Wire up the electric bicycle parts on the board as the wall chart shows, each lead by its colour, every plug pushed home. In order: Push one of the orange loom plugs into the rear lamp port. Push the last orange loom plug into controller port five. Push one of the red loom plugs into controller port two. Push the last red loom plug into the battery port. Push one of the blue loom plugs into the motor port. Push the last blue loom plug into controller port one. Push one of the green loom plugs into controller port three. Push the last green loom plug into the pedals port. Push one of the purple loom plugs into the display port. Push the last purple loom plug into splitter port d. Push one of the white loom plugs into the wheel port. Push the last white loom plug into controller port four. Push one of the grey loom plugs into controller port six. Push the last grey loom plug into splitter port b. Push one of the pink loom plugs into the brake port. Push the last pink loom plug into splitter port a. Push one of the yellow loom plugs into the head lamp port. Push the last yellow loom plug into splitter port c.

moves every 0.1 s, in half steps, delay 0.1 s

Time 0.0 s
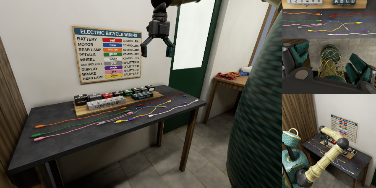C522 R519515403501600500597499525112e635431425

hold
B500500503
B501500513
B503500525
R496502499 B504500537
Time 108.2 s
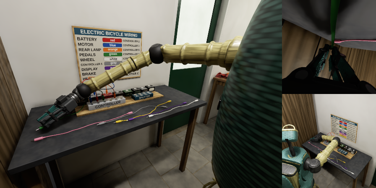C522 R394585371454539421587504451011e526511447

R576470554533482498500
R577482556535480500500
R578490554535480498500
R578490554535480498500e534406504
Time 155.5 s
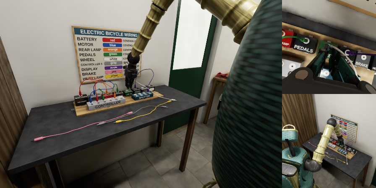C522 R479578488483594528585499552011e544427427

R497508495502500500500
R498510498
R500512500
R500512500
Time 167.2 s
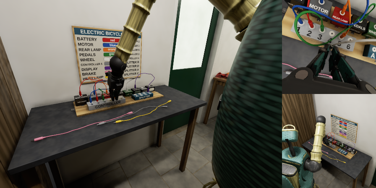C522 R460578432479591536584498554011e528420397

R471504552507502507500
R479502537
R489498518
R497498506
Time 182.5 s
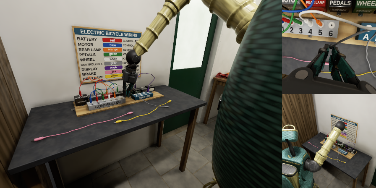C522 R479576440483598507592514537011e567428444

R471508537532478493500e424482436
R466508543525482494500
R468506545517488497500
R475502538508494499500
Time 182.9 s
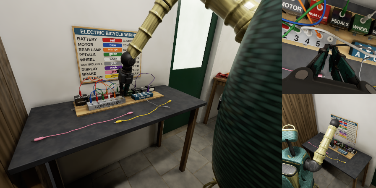C522 R473577449485596523586501551011e554425433

R485502526
R492498511
hold
hold
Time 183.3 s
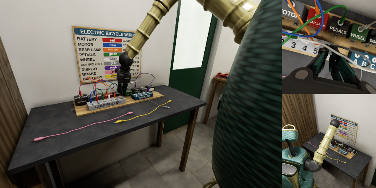C522 R470578454485596525585500552011e552427434

hold
hold
R500500500
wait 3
R498502498502500500500
R497502495504500499500
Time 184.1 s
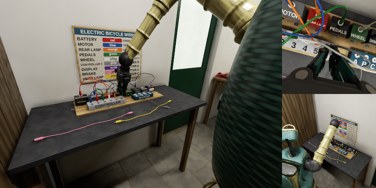C522 R470578454485596525585500552011e552427434

R495502493504500499500
R495504493504500499500
R498508498
R500510500
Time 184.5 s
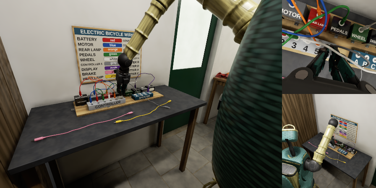C522 R469578452485595528585498552011e548426430

R500510500
R500512498e495508503
R500516500
R500516500
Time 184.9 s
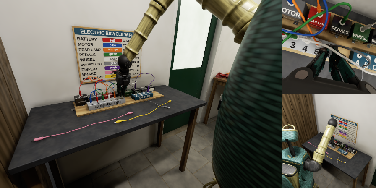C522 R469581452485595529585498552011e546427429

R500516500
R500518500
R500522500
R500526500
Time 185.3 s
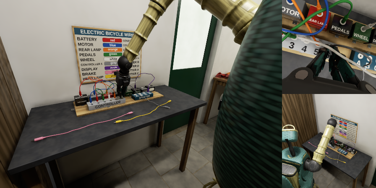C522 R469582452484594530585498552011e544427428

R502528500
R498500502500500500500
R500492502498500500500
hold
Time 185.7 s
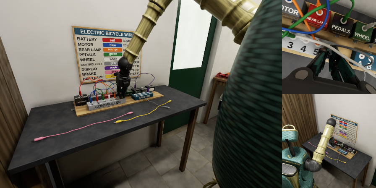C522 R469583452484594530585498552011e543427426

hold
hold
hold
R500492500500500498500
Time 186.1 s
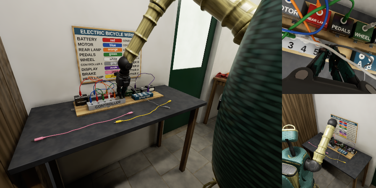C522 R469583452485595528585498552011e544428429

R500490500
hold
hold
R500498498
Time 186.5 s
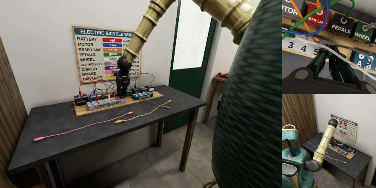C522 R469583453485595527585498553011e545428430

R500504498
R500510498
R500516498
R500518500
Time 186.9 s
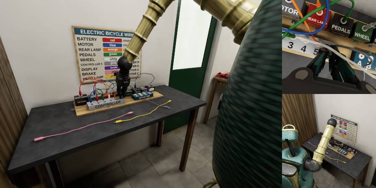C522 R469583452485594529585498552011e543428428

R500514500
R500508500
R500502500
R500500500
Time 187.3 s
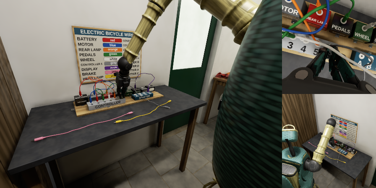C522 R469583452485594529585497552011e543428427

Re508506514
hold
hold
R500502498500500500510
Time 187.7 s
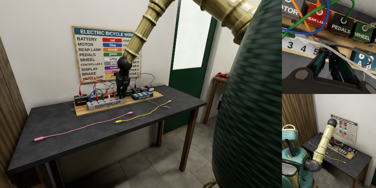C522 R469583452485595529585497552011e544428429

hold
R500500500
hold
R500496498
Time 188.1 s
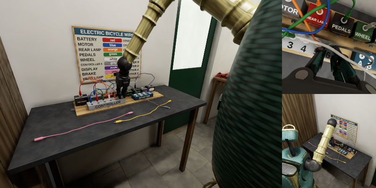C522 R469583452485595529585497552021e544428429

R501484494
R504468489
R509442483496500497500e549470511
R514420478493498495500e572468527
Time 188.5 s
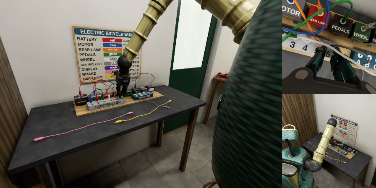C522 R469580451485595529585498552021e546426428

R519414473488494486500e587482548
R522418467482490476500
R526434458476488473500
R533452451475488471500
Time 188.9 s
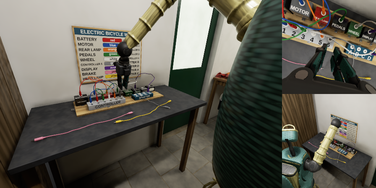C522 R473563445494598520583494556021e562421436

R547478452475488471500e531526540
R560498462475488471500e527532543
R570510482475488471500e527536543
R574516495475488471508e525538543
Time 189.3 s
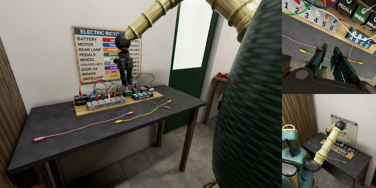C522 R483557436512599503576489564021e570425444

R577518503475490471500e523542543
R576518509475490471500e520542538
R575520511477488471500e514542535
R573520513477488471500e510542532
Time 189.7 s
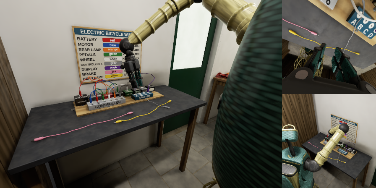C522 R501560436535593485567487573029e577435454

R573520513477488471500e507542530
R573522511475488469500
R573522511475488469500
R575522513477488471500
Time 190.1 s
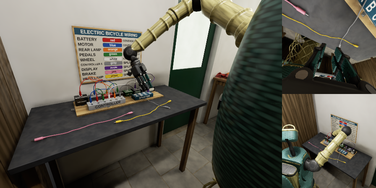C522 R514564439552582475558488580029e578441459

R573524513477488471500e498542522
R571524511477488471500e494546521
R569532510477488471500e488548520
R567536510477488471500e482552519
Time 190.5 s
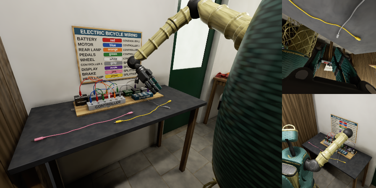C522 R530569441569564467549492587030e579450463

R561546511477488471500e473560517
R551556509479488472500e463568514
R533560506483490479500e458566509
R516558503488494486500e460558505
